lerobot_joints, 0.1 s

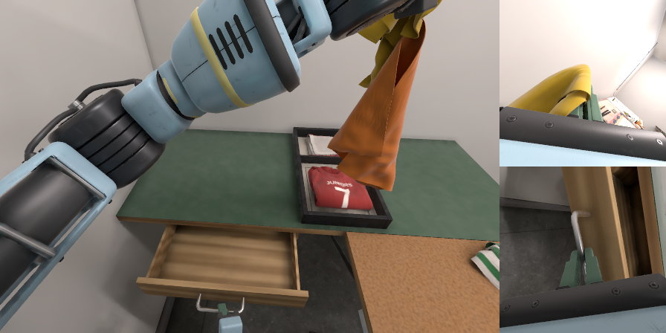R joints 31 9 -84 92 -35 -61 -2, 325 97 727, 73 34 -58, 62 1 78, 10. L joints 106 -5 -60 81 22 -44 72, 557 -215 1414, 69 -72 9, -70 -62 36, 4. Torso joints 483. Base. Head 5 42. Camera 143 7 1411, 74 7 -67, 9 -100 0
{"right_j1.pos": 30.9, "right_j2.pos": 9.0, "right_j3.pos": -83.8, "right_j4.pos": 92.3, "right_j5.pos": -35.2, "right_j6.pos": -60.9, "right_j7.pos": -1.7, "right_grip.pos": 9, "left_j1.pos": 106.5, "left_j2.pos": -4.7, "left_j3.pos": -59.6, "left_j4.pos": 81.4, "left_j5.pos": 22.2, "left_j6.pos": -44.1, "left_j7.pos": 72.0, "left_grip.pos": 3, "t1.pos": 482.6, "forward.pos": 0.0, "left.pos": 0.0, "turn_left.pos": 0.0, "pan.pos": 5.1, "tilt.pos": 42.0}

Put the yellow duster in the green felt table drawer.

{"right_j1.pos": 29.9, "right_j2.pos": 9.2, "right_j3.pos": -84.3, "right_j4.pos": 93.4, "right_j5.pos": -36.0, "right_j6.pos": -61.4, "right_j7.pos": -1.3, "right_grip.pos": 0, "left_j1.pos": 106.6, "left_j2.pos": -4.8, "left_j3.pos": -59.6, "left_j4.pos": 81.6, "left_j5.pos": 22.1, "left_j6.pos": -44.4, "left_j7.pos": 72.1, "left_grip.pos": 0, "t1.pos": 482.5, "forward.pos": 0.2, "left.pos": 0.0, "turn_left.pos": 0.0, "pan.pos": 5.0, "tilt.pos": 41.9}
